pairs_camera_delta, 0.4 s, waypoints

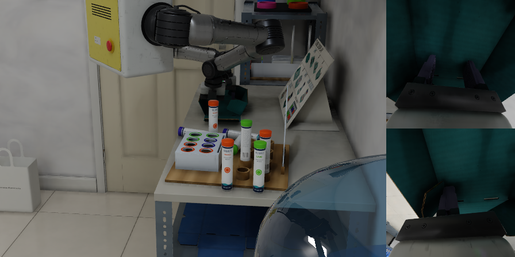R 73 -80 2140, -5 88 47, 100 8 -5, 0. L 132 -119 2263, 0 97 25, -100 -2 8, 60. Base. Camera 1528, 0 -94 -34

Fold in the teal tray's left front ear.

R: position x=+24 y=-24 z=-49 rotation rx=-1.2 ry=+0.5 rz=-3.7 grip=+1 | L: position x=-1 y=+11 z=+4 rotation rx=-0.6 ry=+0.1 rz=+0.1 grip=+1 | base forward=+0 left=+0 turn_left=+0.0
